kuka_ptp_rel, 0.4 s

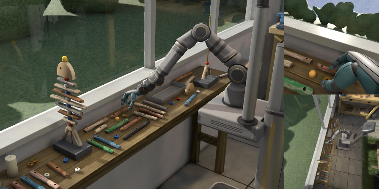R joints -8 44 23 105 32 -16 2, 533 281 62, 6 52 -85, 99 -13 0, 20, tips 13 17 104, 13 62 106, 5 37 62. Torso joints 518. Base. Camera -594 1654 957, 54 -73 -42, -80 -60 0

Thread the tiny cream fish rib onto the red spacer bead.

PTP_REL {A1 -16.32, A2 10.05, A3 -10.08, A4 -20.52, A5 4.93, A6 10.42, A7 -2.24}
GRIP(19.5)
